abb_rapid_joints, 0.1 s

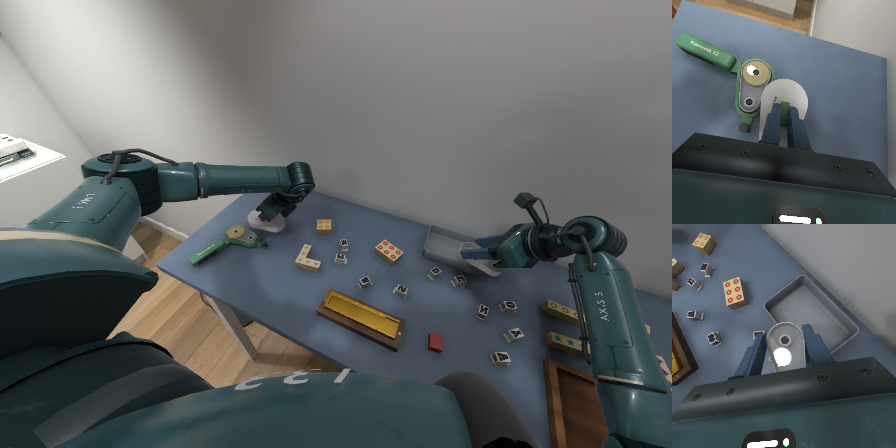R joints 37 11 -17 79 -130 81 -44, 592 -86 950, 31 60 -74, 89 -45 0, 51. L joints 72 52 -92 85 -133 96 127, 494 453 924, 1 65 -76, 100 -1 1, 11. Torso joints 466. Base. Camera 103 36 1398, 65 32 -69, 44 -90 0
T_ROB_R: MoveAbsJ [37.4,10.7,-17.2,78.6,-129.6,81.5,-43.9], vmax, fine, tool0;
T_ROB_R: g_MoveTo 50.8;
T_ROB_L: MoveAbsJ [71.6,52.3,-92.0,84.5,-132.8,96.2,127.1], vmax, fine, tool0;
T_ROB_L: g_MoveTo 10.6;
Set_torso [465.9];
Set_base [0.0,0.0,0.0];

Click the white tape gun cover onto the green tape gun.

T_ROB_R: g_MoveTo 40.9;
T_ROB_L: MoveAbsJ [70.6,59.8,-92.1,91.0,-133.5,95.1,127.3], vmax, fine, tool0;
T_ROB_L: g_MoveTo 0.0;
Set_base [-0.1,0.2,0.0];
